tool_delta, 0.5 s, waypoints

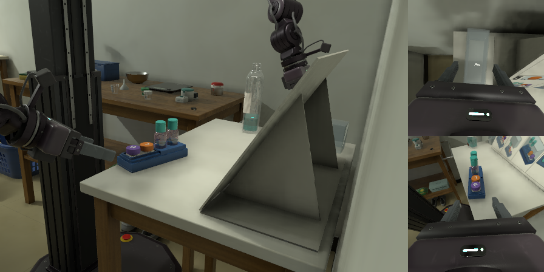R -197 228 585, 61 47 63, 72 0 -69, 74. L 306 191 863, 39 89 -24, -52 0 -85, 82. Base. Camera 289, 2 31 95, 100 -5 0

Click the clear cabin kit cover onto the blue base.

R500500500500500500500 L499501547500500500494 B500500500
